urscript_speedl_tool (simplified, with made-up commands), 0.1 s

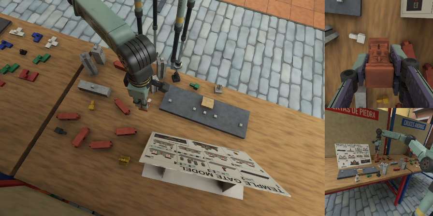R -43 563 253, 0 100 0, -24 0 -97, 30. Base. Camera 761, 4 93 36, 100 -5 0

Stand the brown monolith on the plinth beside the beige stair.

speedl(in_tool([0.215, -0.049, -0.080, 0.01, 0.00, -1.18]), a=5)
rq_move(207)
set_base([0.000, 0.000, 0.00])
